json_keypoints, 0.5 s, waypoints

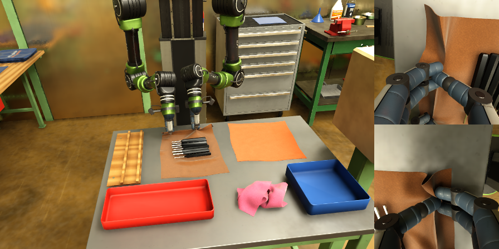R 372 -52 863, -4 0 -100, -99 -15 4, 0, tips 0 -3 139, 12 7 143, -12 7 143. L 358 63 882, 0 0 -100, 99 16 0, 0, tips 0 2 143, 12 0 146, -12 0 146. Base. Camera 1395 76 1560, -84 -4 -54, -3 100 -4
{"right": {"points": [376.6, -51.9, 983.2, 382.3, -50.7, 863.0, 362.5, -53.8, 863.7], "thumb": [0.0, -3.2, 139.2], "index": [11.5, 6.6, 142.8], "middle": [-11.5, 6.7, 142.9]}, "left": {"points": [358.1, 62.7, 1001.8, 368.0, 64.8, 881.8, 348.3, 61.7, 881.8], "thumb": [0.0, 1.6, 143.4], "index": [11.5, -0.2, 145.8], "middle": [-11.5, 0.3, 145.8]}, "base": [0.0, 0.0, 0.000]}

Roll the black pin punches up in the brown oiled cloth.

{"right": {"points": [379.6, -51.0, 983.0, 385.3, -49.9, 862.8, 365.5, -53.0, 863.5], "thumb": [0.0, 11.1, 133.1], "index": [11.5, -5.7, 138.1], "middle": [-11.5, -6.6, 137.4]}, "left": {"points": [358.1, 62.7, 1001.9, 368.0, 64.8, 881.9, 348.2, 61.7, 881.9], "thumb": [0.0, -20.1, 129.8], "index": [11.5, 19.0, 134.9], "middle": [-11.5, 18.1, 135.3]}, "base": [-0.1, 0.2, 0.000]}
